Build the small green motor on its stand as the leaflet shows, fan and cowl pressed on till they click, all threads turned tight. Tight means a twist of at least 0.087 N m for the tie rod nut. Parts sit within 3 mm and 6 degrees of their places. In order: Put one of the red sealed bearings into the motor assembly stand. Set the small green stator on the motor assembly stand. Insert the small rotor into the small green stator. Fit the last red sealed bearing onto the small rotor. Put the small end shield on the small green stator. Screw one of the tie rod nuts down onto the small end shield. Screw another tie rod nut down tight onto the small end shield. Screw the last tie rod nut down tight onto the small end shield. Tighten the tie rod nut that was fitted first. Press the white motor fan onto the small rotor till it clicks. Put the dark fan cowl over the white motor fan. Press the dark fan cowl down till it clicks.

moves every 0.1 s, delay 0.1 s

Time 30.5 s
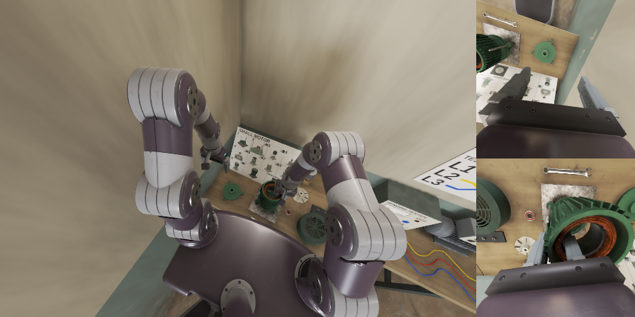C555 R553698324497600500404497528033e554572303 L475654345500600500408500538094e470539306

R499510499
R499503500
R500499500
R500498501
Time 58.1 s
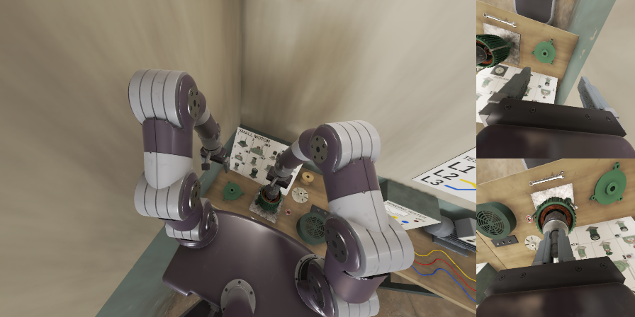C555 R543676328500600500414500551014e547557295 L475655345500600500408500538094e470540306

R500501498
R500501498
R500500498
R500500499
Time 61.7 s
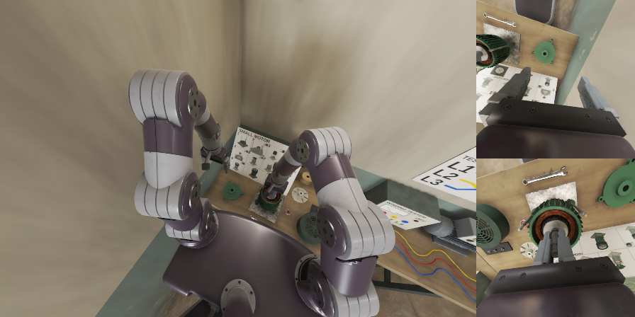C555 R543692328500600500414500551014e546569305 L475655346500600500408500538094e471540307

R500507498
R501507498
R501507498
R501507498
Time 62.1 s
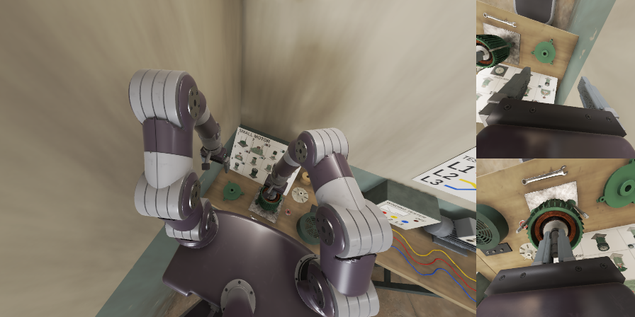C555 R543694328500600500414500551014e546571305 L475655346500600500408500538094e471540307

R500506498
R500506498
R501506498
R501506498
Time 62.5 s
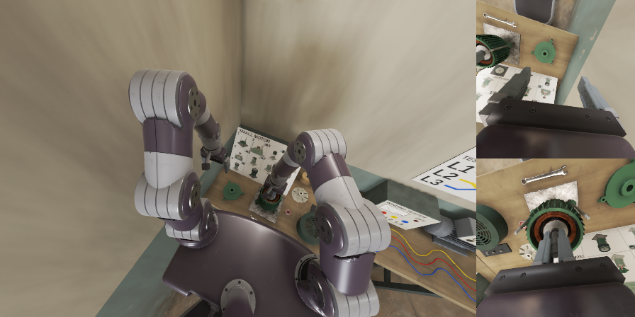C555 R543695328500600500414500551014e546572306 L475655346500600500408500538094e471540307

hold
hold
R501504498
R501506498500500500516
hold
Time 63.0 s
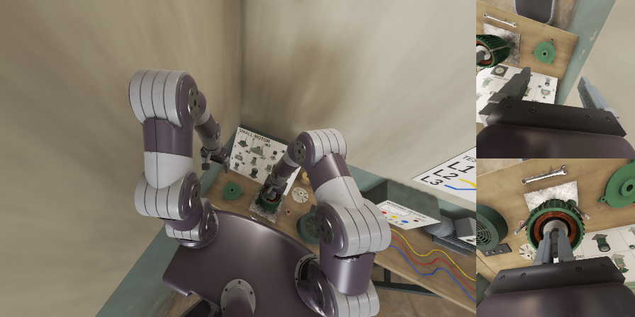C555 R543695328500600500414500552014e546572306 L476655346500600500408500538094e471540307

R501505498
hold
hold
hold
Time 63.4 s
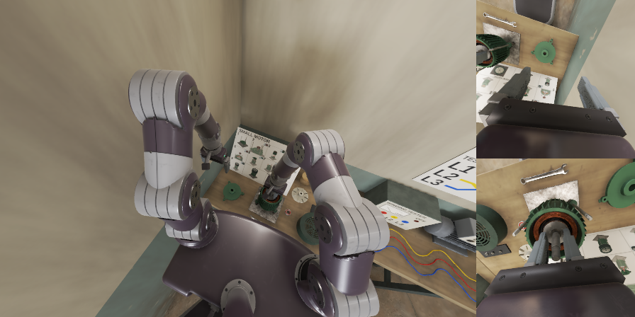C555 R543697328500600500414500552030e545573306 L475655345500600500408500538094e470540306

R500499498
hold
R501499498
hold
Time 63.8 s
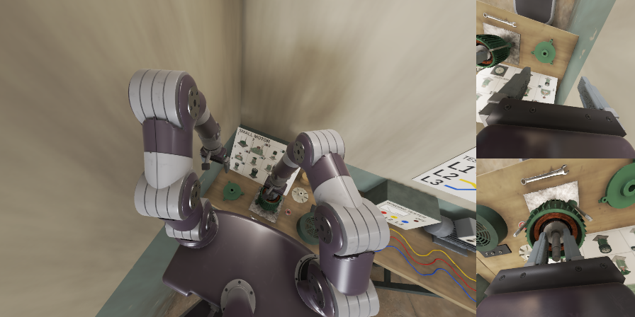C555 R543697328500600500414500551030e546573306 L475655346500600500408500538094e471540307

hold
hold
R500494499
R500486499
R500474498
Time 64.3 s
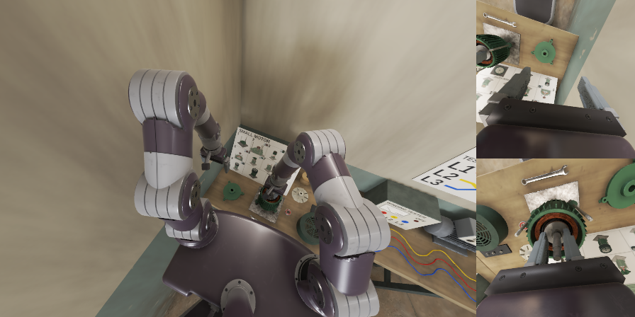C555 R543696328500600500414500551030e546572306 L475655345500600500408500538094e471540307

R501463498
R502459498500497500500
R504462497500494500520
R507474495500491500500
